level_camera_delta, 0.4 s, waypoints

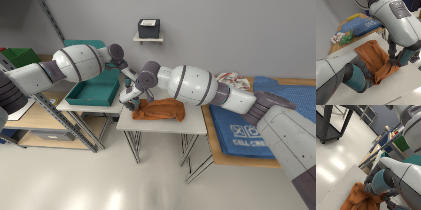R -136 494 425, 4 98 18, -100 4 0, 0, tips 21 47 154, 30 65 156, 5 60 155. L -153 506 551, -16 98 -14, -99 -15 5, 1, tips 22 -48 152, 30 -69 153, 6 -70 153. Base. Head 0 48. Camera 584, 0 74 67, 100 0 0

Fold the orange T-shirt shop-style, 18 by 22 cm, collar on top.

R536498500499497518500t503533486i498477491m501492495 L531495501501500511499t500493498i500505498m500502499 B500500500
